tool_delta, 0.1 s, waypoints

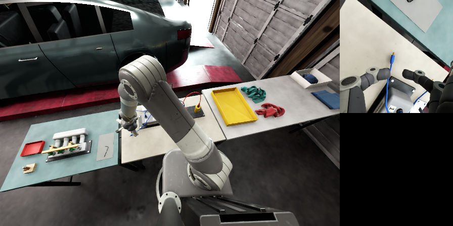R -310 823 365, -25 97 5, -68 -21 70, 25, tips 0 -25 157, 30 124 157, 0 23 160, -30 125 157. Base. Camera 1653, 0 84 54, 100 0 0

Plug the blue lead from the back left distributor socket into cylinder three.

R504505506508499516499t500500500i500500500m500501500r500500500 B500500500
